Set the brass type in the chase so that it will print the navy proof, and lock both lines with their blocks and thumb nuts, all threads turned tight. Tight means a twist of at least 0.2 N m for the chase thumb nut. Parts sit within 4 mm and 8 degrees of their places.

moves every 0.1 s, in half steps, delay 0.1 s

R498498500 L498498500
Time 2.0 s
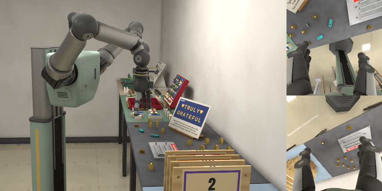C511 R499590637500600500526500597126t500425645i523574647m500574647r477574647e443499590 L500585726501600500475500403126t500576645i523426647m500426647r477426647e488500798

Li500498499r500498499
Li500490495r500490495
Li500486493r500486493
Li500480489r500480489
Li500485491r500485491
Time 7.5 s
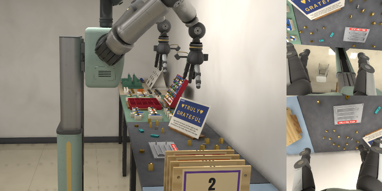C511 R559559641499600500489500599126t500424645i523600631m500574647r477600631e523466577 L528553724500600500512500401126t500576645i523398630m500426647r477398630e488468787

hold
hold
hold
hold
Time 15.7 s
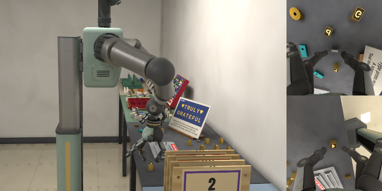C511 R512639610495600501401495511039t500471645i523602629m500527646r477602629e515535543 L526642766495600498594505532031t500526645i523401632m500477647r477397629e485528809

L498518498500502500500t500494500m500505500
L498510500m500505500
Lt500495500m500505500
Lt500494500m500505500
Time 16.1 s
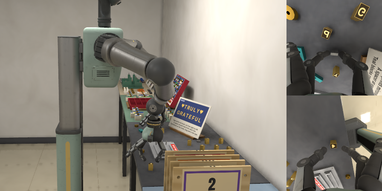C511 R512639610495600501401495511039t500471645i523602629m500527646r477602629e515535543 L526645766495600498595505532020t500521645i523401632m500483647r477397629e487529808

Lt500494500m500505500
Lt500499499m500502499
Lt500495498i500498498m500509496r500501501
Lt500491496i500501501m500516493r500504504
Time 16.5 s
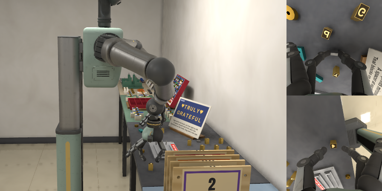C511 R511639610495600501401495511039t500471645i523602629m500527646r477602629e515535543 L526645766495600498595505532017t500519645i523401632m500484647r477398629e486529808

Lt500488495i500504503m500518492r500508506
L498496496i500506504m500517493r500507506
L502482478i500506504m500517493r500506505
L505464456500502502500i500507504r500507505
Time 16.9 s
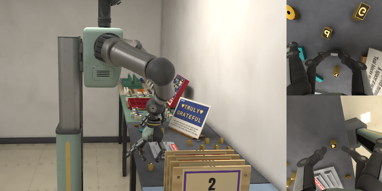C511 R511639610495600501401495511039t500471645i523602629m500527646r477602629e515535543 L526644764495600498595505532015t500518645i523408637m500485646r477405636e487528808

L510442429500504502500i500507504r500506504
L514426403500504502500i500507504e563474469
L513434387500506504500i500507504r500505503e584476450
L513454381500506506500i500507504r500505503e593484437
